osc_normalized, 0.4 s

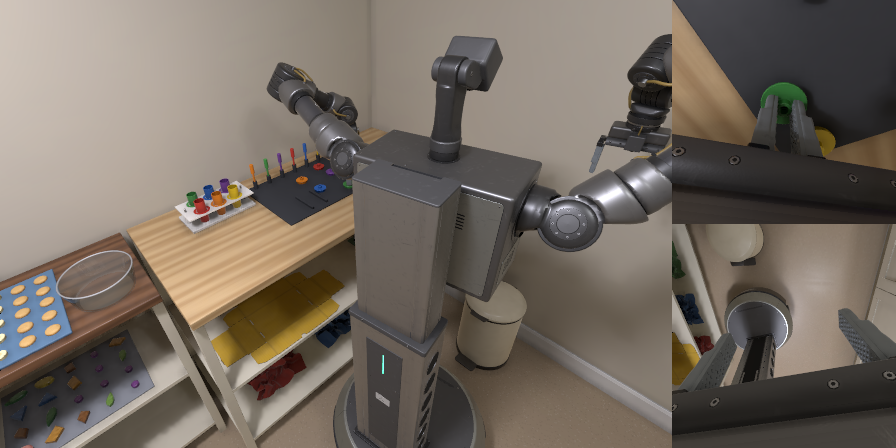R 427 -310 271, 0 0 -100, 0 -100 0, 110. L 355 511 35, 0 -1 -100, 76 65 0, 15. Base. Camera -635 -289 754, 60 54 -59, 63 -77 -7

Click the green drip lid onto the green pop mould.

[0.000, 0.000, 0.000, 0.000, 0.000, 0.000, -1.00, -0.201, 0.151, 0.213, 0.012, 0.006, 0.014, 0.84, 0.000, 0.000, 0.000]
